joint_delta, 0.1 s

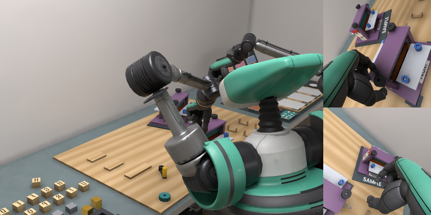R joints 143 51 -99 97 101 -72 23, 580 -161 1051, 0 0 -100, 91 42 0, 20, tips 15 22 124, 15 71 125, 7 43 74, -10 40 66, -21 40 59. L joints 169 23 -124 122 101 -50 76, 459 -14 951, -1 0 -100, -96 27 1, 20, tips 15 -23 124, 15 -71 125, 6 -44 74, -10 -40 66, -21 -39 59. Torso joints 122. Base. Camera -663 769 1566, 82 -45 -37, -47 -88 2

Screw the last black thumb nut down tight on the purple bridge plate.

R501500501501500499501499t500500500i500500500m500500500l500500500 L463462556474478356681494t500496500i500503500m500500500r500500500l500500500 B500500500
